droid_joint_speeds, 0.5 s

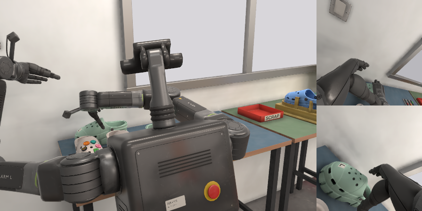R joints 116 -5 -89 72 36 -100 67, 657 51 130, 35 -41 -84, 92 -2 39, 96, tips 15 -12 123, 21 102 126, 4 106 126, -13 107 122, -28 101 104. L joints 91 47 -15 99 82 -82 76, 564 232 359, 21 -90 -38, -98 -21 -3, 96, tips 15 12 123, 21 -106 124, 4 -106 125, -13 -107 122, -28 -104 102. Torso joints 120. Base. Camera -500 295 509, 87 -41 -27, -43 -90 -3

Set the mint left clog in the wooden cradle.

[-0.10, -0.07, 0.10, -0.52, 0.22, 0.24, -0.44, 0.00, 0.000, 0.000, 0.000, 0.000, 0.000, 0.000, 0.000, 0.000, 0.000, 0.000, 0.000, 0.000, 0.000, 0.000, 0.000, 0.00, 0.00, 0.00, 0.00, 0.00, 0.00, 0.00, 0.00, 0.000, 0.000, 0.000, 0.000, 0.000, 0.000, 0.000, 0.000, 0.000, 0.000, 0.000, 0.000, 0.000, 0.000, 0.000, 0.000, 0.000, 0.000, 0.000]
